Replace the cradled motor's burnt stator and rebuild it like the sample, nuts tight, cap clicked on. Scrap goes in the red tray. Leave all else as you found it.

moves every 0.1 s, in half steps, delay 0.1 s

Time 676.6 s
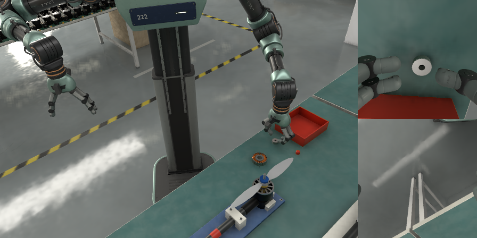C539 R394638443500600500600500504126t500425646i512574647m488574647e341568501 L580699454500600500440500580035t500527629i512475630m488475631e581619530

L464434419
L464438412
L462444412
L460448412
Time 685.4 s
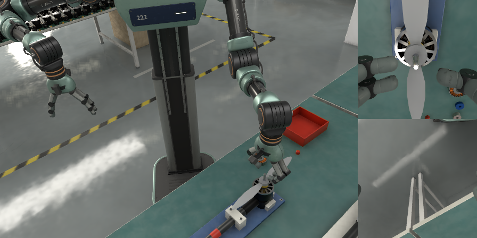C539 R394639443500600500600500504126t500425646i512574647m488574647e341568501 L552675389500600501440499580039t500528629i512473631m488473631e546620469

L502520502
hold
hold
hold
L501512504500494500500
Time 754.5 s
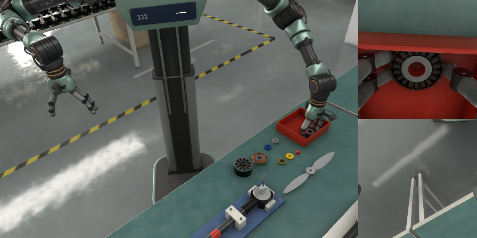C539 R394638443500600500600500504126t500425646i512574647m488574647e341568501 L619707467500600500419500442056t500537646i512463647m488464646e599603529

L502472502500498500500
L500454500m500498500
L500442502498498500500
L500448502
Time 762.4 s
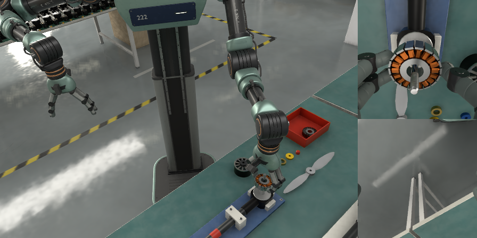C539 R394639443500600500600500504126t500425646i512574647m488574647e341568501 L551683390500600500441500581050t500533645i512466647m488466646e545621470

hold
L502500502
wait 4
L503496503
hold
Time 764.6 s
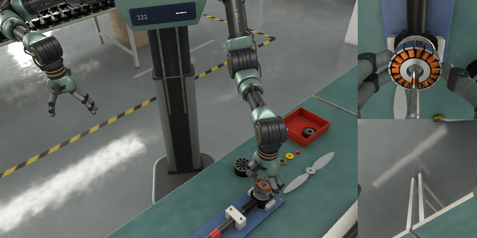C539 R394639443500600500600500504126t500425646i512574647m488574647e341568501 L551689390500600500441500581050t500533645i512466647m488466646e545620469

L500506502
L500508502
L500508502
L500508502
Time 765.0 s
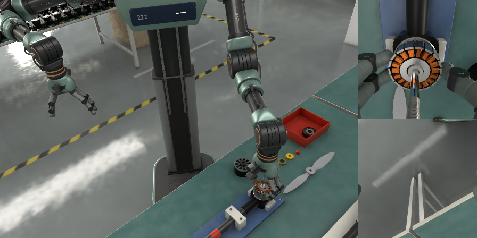C539 R394639443500600500600500504126t500425646i512574647m488574647e341568501 L551692390500600500441500581050t500533645i512466647m488466646e545620469

L500506500
L500506500
L500508502
L500508502
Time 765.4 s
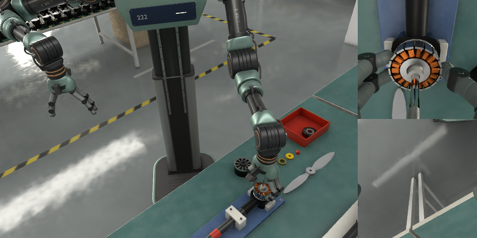C539 R394639443500600500600500504126t500425646i512574647m488574647e341568501 L551694390500600500441500581050t500533645i512466647m488466646e545620468

L500504502
hold
L502500502
hold
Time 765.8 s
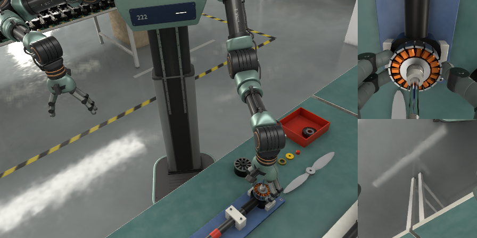C539 R394639443500600500600500504126t500425646i512574647m488574647e341568501 L551695390500600500441500581050t500533645i512466647m488466646e545619468

hold
Lt500493499i500506499m500505499
Lt500499500i500500501m500500501
Lt500501500i500498500m500499500
L502498502500502502500t500503500i500497500m500497500
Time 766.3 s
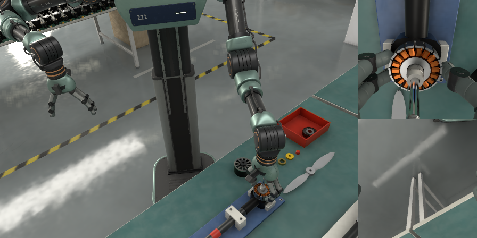C539 R394639443500600500600500504126t500425646i512574647m488574647e341568501 L551695390500600500441500581051t500533645i512465647m488466646e545619468

Lt500504500i500496500m500496500
L502494502t500509500i500493500m500492500
L502484502500498500500i500495500m500494501
L502470502
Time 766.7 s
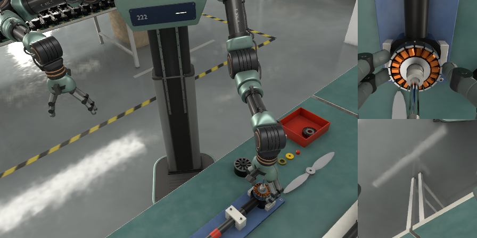C539 R394639443500600500600500504126t500425646i512574647m488574647e341568501 L551694390500600500441500581063t500540645i512460647m488460646e545620468

L502446502500498500500t500502500m500499500
L502424502
L502412502
L502416502
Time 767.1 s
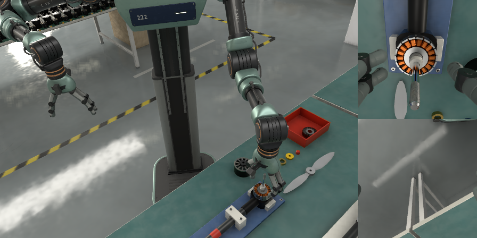C539 R394639443500600500600500504126t500425646i512574647m488574647e341568501 L551682390500600500440500580068t500543645i512458647m488458646e546621470

L500438502
L500456500
L502480502
hold
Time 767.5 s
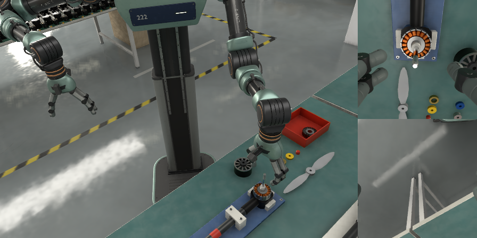C539 R394639443500600500600500504126t500425646i512574647m488574647e341568501 L551671390500600500440500580068t500543645i512458647m488458646e546620469

hold
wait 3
Lt500505502i500495501m500495502
Lt500514503i500485502m500485503
Lt500523502i500475501m500479502
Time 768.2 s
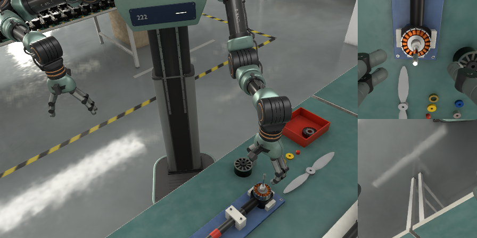C539 R394639443500600500600500504126t500425646i512574647m488574647e341568501 L551670390500600500440500580070t500544646i512457647m488457647e546620469

Lt500526499i500474499m500474499
Li500481497m500481497
Lt500512497i500490498
hold
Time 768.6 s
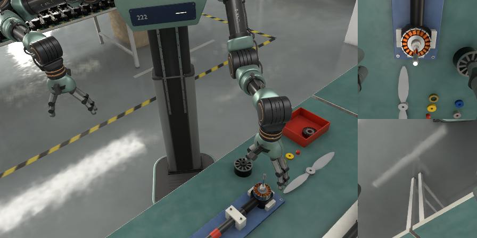C539 R394639443500600500600500504126t500425646i512574647m488574647e341568501 L551670390500600500440500580124t500571647i512430648m488430648e546620469

Lt500502499
L502496502
L505492507
L511490517t500495500i500504500m500505500
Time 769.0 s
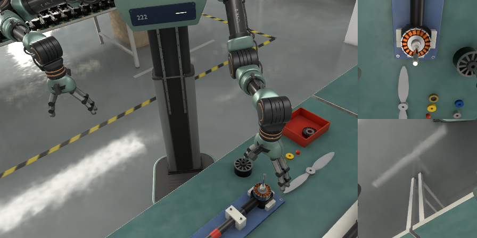C539 R394639443500600500600500504126t500425646i512574647m488574647e341568501 L551670390500600500440500580126t500576645i512426647m488426646e546620469

L525498534t500487500i500512500m500513500
L538510551
L548528570t500490500i500511500m500512500
L553540575t500493500i500511500m500512500
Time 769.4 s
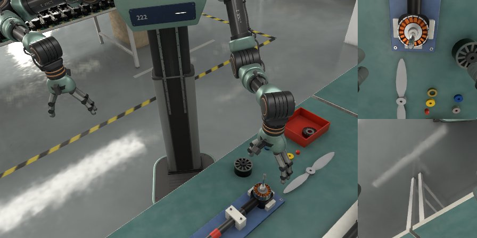C539 R394639443500600500600500504126t500425646i512574647m488574647e341568501 L555670396500600500440500580112t500565646i512436647m488437647e550623475

L555548575t500494500i500511500m500512500
L552550573t500494500i500511500m500512500
L550554572t500494500i500511500m500512497
L548558570t500493500i500511496m500512492
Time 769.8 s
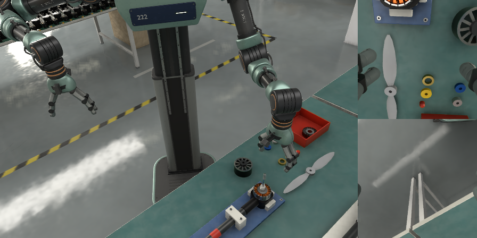C539 R394639443500600500600500504126t500425646i512574647m488574647e341568501 L568681413500600500441500580089t500556646i512449647m488452647e563627495

L547562565t500492500i500511492m500513487
L545566565t500491499i500512486m500512487
L539566555t500491496i500511487m500511491
L531566546t500491492i500511491m500503496
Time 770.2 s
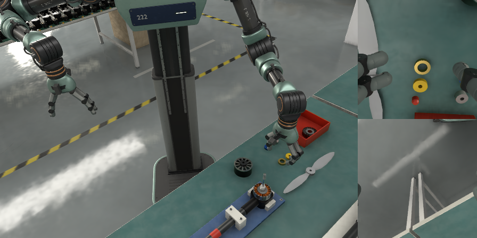C539 R394639443500600500600500504126t500425646i512574647m488574647e341568501 L576693425500600500440500580067t500549646i512463640m488467635e569626504

L520554529t500491489i500503496m500502498
L509536514t500488487i500503499m500502499
L501516504t500489491i500502500
Lt500493497i500501500m500501500
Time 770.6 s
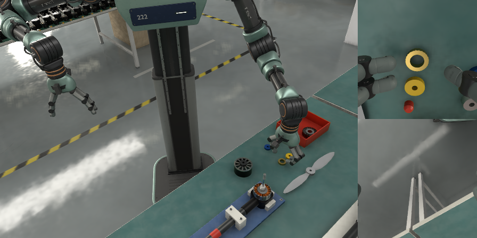C539 R394639443500600500600500504126t500425646i512574647m488574647e341568501 L581705432500600500440500580045t500534633i512471631m488472630e570626508

Lt500503504i500503499m500503499
Lt500506503i500501500m500501500
L502498502t500500498
Lt500496496
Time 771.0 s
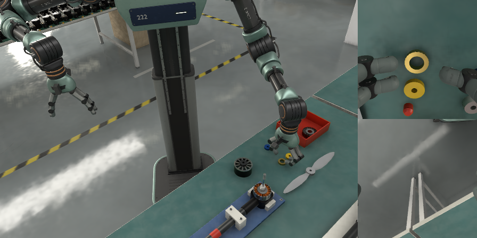C539 R394639443500600500600500504126t500425646i512574647m488574647e341568501 L581705432500600500440500580042t500533634i512473630m488474630e570626508

hold
hold
L502512500t500498500
L502526500t500498500
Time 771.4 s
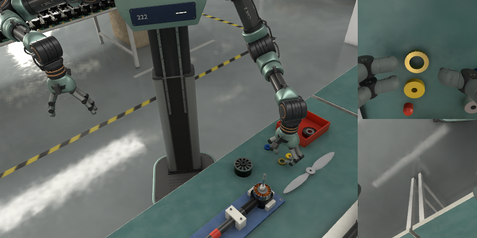C539 R394639443500600500600500504126t500425646i512574647m488574647e341568501 L581705432500600500440500580039t500529630i512473631m488474630e570626508

L502532502500504500500
L502530502500506500500t500496500i500504500m500504501
L500518500t500495500i500505500
Li500505500m500505500
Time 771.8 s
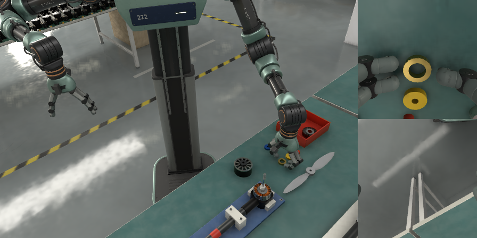C539 R394639443500600500600500504126t500425646i512574647m488574647e341568501 L581712432500600500442499582035t500527630i512475631m488475631e568627505

L500498502500498500500t500497500i500505500m500505500
Lt500498500i500505500m500505500
L502500502500498500500t500498500i500505500m500505500
L502500502500498500500t500497500i500505500m500505500
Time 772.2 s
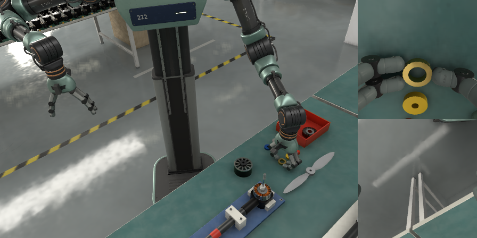C539 R394639443500600500600500504126t500425646i512574647m488574647e341568501 L581712432500600500442499581026t500523630i512480631m488480631e568627505

Lt500496500i500505500m500505500
L502498502500498500500t500500499i500501499m500501499
Lt500498498i500502499m500502499
Lt500496496i500503497m500503497
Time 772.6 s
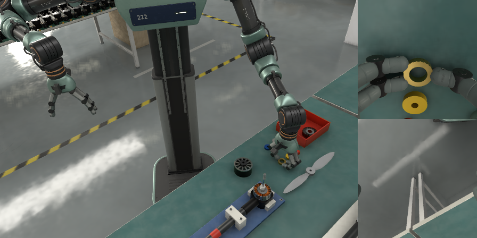C539 R394639443500600500600500504126t500425646i512574647m488574647e341568501 L581712432500600500441499581022t500522631i512483631m488483631e568627505

Lt500494497i500504498m500504498
hold
L500496502498496500500t500494498i500506498m500506498
L500484500500484500500
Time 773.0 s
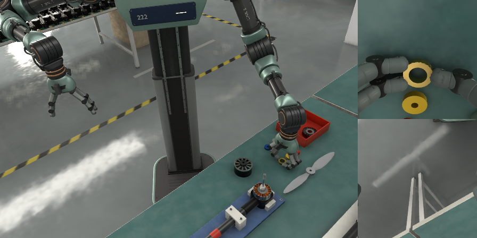C539 R394639443500600500600500504126t500425646i512574647m488574647e341568501 L582712432500600501441499580021t500521629i512483630m488483631e568627505

L498468500500468500500
L492442488500454500500
L482420478500446500500
L472410459500442500500
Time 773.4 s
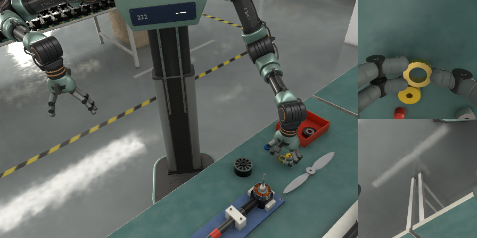C539 R394639443500600500600500504126t500425646i512574647m488574647e341568501 L580704430500600500422500563021t500521629i512483631m488483631e570626507

L464412449500442500500
L457420442500444500500
L453424435500442500500
L451432432500442500500
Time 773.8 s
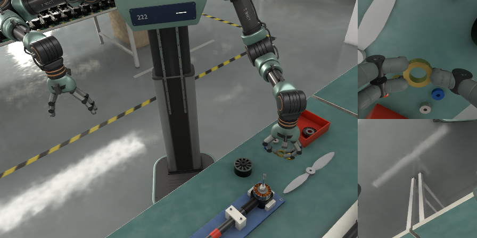C539 R394639443500600500600500504126t500425646i512574647m488574647e341568501 L573688421500600500405500530021t500521629i512483631m488483631e567627500

L450436430500444500500
L447442425502444500500
L445448423500442500500
L447462425500442500500
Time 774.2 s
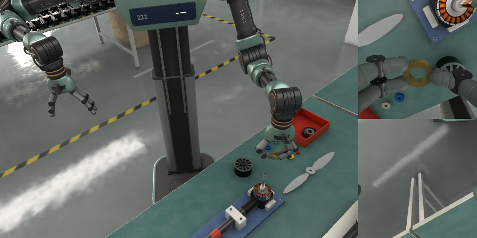C539 R394639443500600500600500504126t500425646i512574647m488574647e341568501 L563675405500600500401500489021t500521629i512483631m488483631e557626484

L452482437500444500500
L467506454500442500500
L483528476498442500500t500495499i500506497m500506497
L495546493498444500500
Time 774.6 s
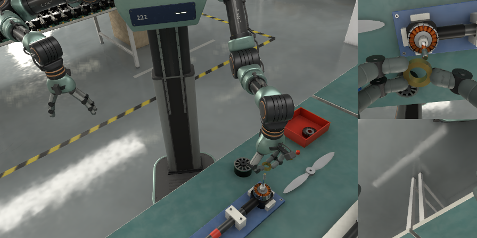C539 R394639443500600500600500504126t500425646i512574647m488574647e341568501 L552670391500600501414500449021t500521629i512483631m488483631e547621470

L500554500498444500500
L502552502500442500500
L502546502500442500500
L502536500498442500500
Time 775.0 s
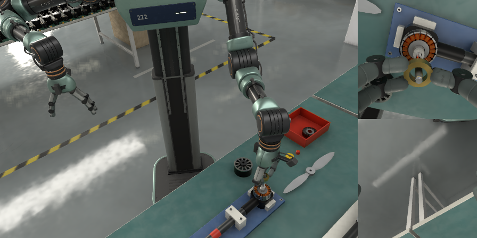C539 R394639443500600500600500504126t500425646i512574647m488574647e341568501 L552681390500600501442500419021t500521630i512483631m488484631e546620469

L502530502498444500500
L501522504500450500500
L502514502500458500500
L502506502500476500500
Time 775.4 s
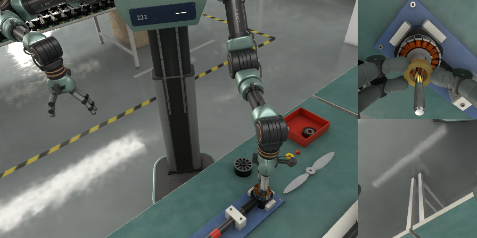C539 R394639443500600500600500504126t500425646i512574647m488574647e341568501 L552689390500600500482500402021t500521630i512483631m488484631e546620469

hold
hold
hold
L500498500498498500500
L500500500498494500500
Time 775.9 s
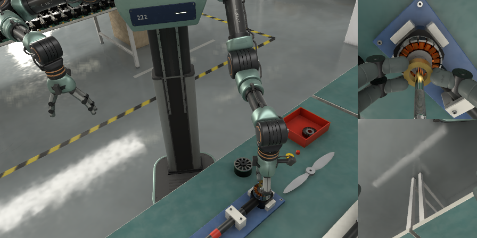C539 R394639443500600500600500504126t500425646i512574647m488574647e341568501 L552689390500600500489500401021t500521630i512483631m488484631e546620469

L502502500500494500500
L502506502
L502508502
L502510502
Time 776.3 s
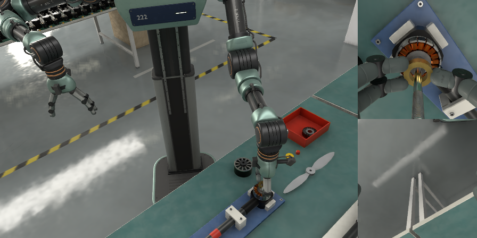C539 R394639443500600500600500504126t500425646i512574647m488574647e341568501 L552690390500600500492500400021t500521630i512483631m488484631e545620468

L502508502
L502508502
L502508502
L502508500
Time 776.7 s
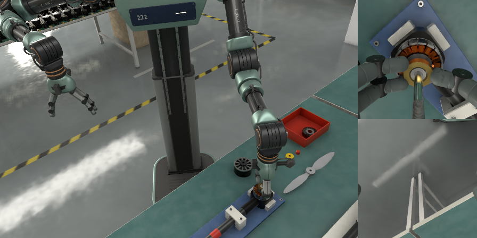C539 R394639443500600500600500504126t500425646i512574647m488574647e341568501 L552693390500600500492500400021t500521630i512483631m488484631e545619468

L500506500
hold
hold
L502500500500532502500t500493498i500507496m500507496
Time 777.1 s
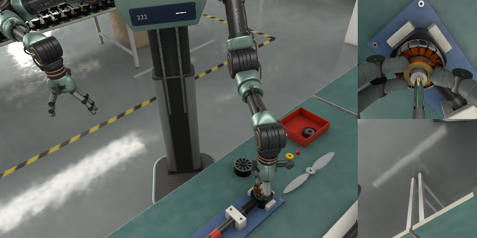C539 R394639443500600500600500504126t500425646i512574647m488574647e341568501 L552694390500600500492500400021t500522630i512483631m488484631e545619467

L502500500500566502500t500492496i500508495m500508495
L502500500498592500500t500491496i500509495
L500498500498606500500
L500498502500614500500
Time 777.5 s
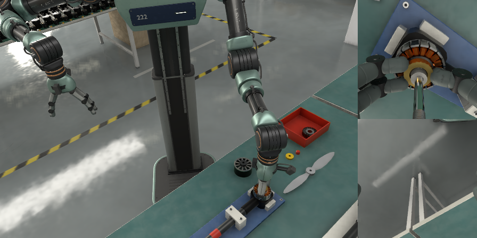C539 R394639443500600500600500504126t500425646i512574647m488574647e341568501 L552694390500600500454500411021t500521630i512483630m488484630e545619467

L500498502500614500500
L500498502500614502500
L500498502500616502500
L500498502500614500500
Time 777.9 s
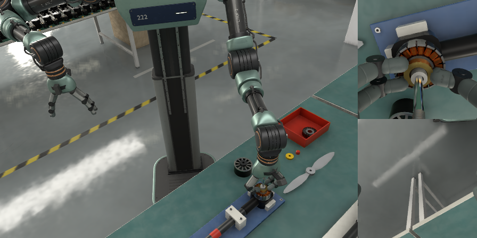C539 R394639443500600500600500504126t500425646i512574647m488574647e341568501 L552694390500600500401500484021t500521630i512483630m488484630e546619468

L500498502500612500500
L497498503500616500500
L499498504500616500500
L499498504500616500500
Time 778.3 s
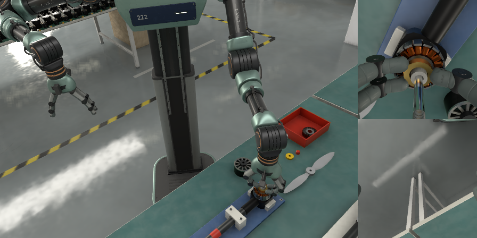C539 R394639443500600500600500504126t500425646i512574647m488574647e341568501 L552694389500600500415500553021t500521630i512483630m488484630e545619467

L499498504502616500500
L499498504502614500500
L499498504502616500500
L499498506500616502500
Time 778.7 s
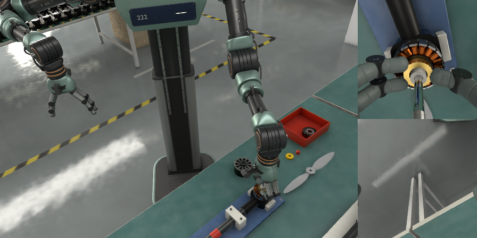C539 R394639443500600500600500504126t500425646i512574647m488574647e341568501 L552694389500600500482500598021t500521630i512483630m488483630e545619467

L501498506500612500500
L501498506500616500500
L501498504502614500500
L501498504502614500500
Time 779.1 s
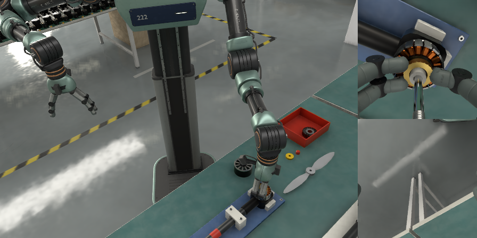C539 R394639443500600500600500504126t500425646i512574647m488574647e341568501 L552694389500600499561500579021t500521630i512483630m488483631e545619468

L501498504500614500500
L501498504500614500500
L503498505500616500500
L503498505500614500500
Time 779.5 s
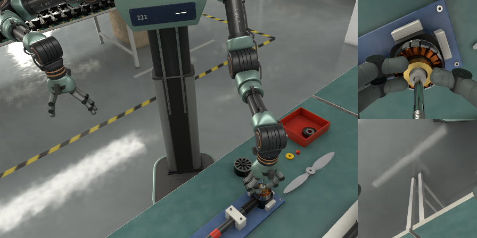C539 R394639443500600500600500504126t500425646i512574647m488574647e341568501 L551694389500600500600500509021t500521630i512483630m488483630e545619467

L503498505498614500500
L503498503498614500500
L502498502500614500500
L502498502500602500500
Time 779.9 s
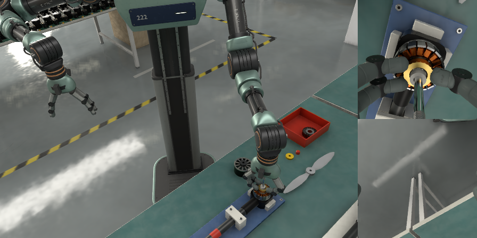C539 R394639443500600500600500504126t500425646i512574647m488574647e341568501 L551694390500600500574500433021t500521630i512483630m488483630e545619468

L502498502500582500500
L502498502498550500500
hold
hold
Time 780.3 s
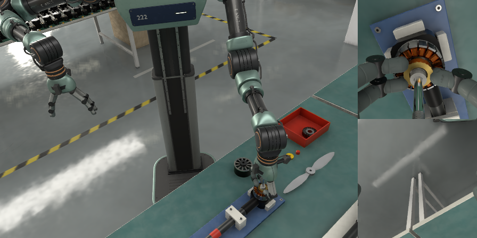C539 R394639443500600500600500504126t500425646i512574647m488574647e341568501 L552694390500600500524500403021t500521630i512483630m488484630e545619468

hold
Lt500496498i500505498m500504498
L502498502500498500500t500500501i500501500m500501500
Lt500502500i500498500m500498500
L502498502500492500500t500503500i500497500m500497500
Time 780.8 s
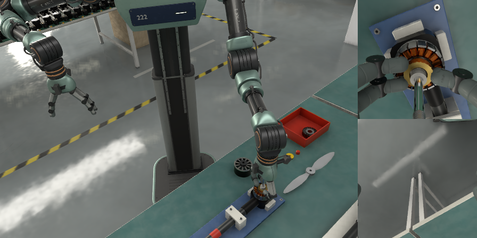C539 R394639443500600500600500504126t500425646i512574647m488574647e341568501 L552694390500600500524500403022t500522630i512483631m488483631e545619468

L502500502500468500500t500504500i500495500m500496500
L502498502500438500500t500506501i500493500m500493500
L502498500500412500500t500503499
L502498502500396500500t500501499
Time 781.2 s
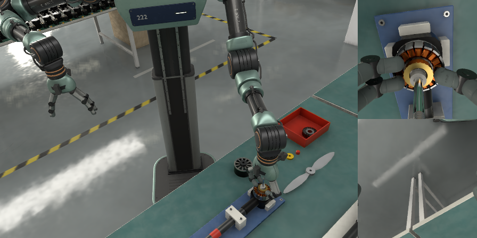C539 R394639443500600500600500504126t500425646i512574647m488574647e341568501 L552694390500600500552500415032t500527631i512478631m488478631e545619468

L502498502498386500500t500499499
L502498502498386500500
L502498502500386500500
L500496502500384500500
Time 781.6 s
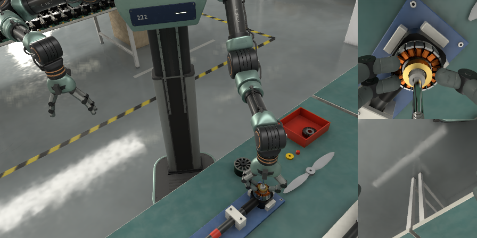C539 R394639443500600500600500504126t500425646i512574647m488574647e341568501 L552694390500600500598500479034t500527629i512475631m488475631e545619468

L500496500500384500500
L502498502500386500500
L502498502500384500500
L502498502500386500500
